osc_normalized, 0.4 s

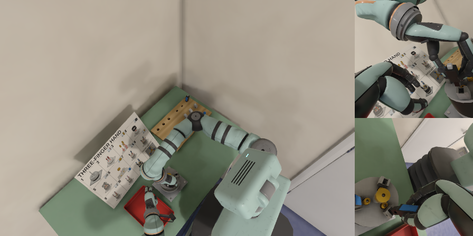R 361 13 964, 16 12 -98, -90 -39 -20, 13, tips 13 27 104, 20 53 105, 5 52 105. L 390 87 978, 23 -46 -86, -79 42 -44, 24, tips 13 -21 104, 18 -58 105, 4 -58 105. Base. Camera 130 259 2086, 30 -44 -85, -84 -54 -1

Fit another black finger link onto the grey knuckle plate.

[0.001, 0.000, -0.012, 0.000, 0.000, 0.000, 1.00, 0.000, 0.000, 0.000, 0.000, 0.000, 0.000, 0.000, 0.000, 0.000, 0.000, 0.000, 0.000, 0.000, 0.000, 0.000, 0.40, 0.000, 0.000, 0.000, 0.000, 0.000, 0.000, 0.000, 0.000, 0.000, 0.000, 0.000, 0.000]
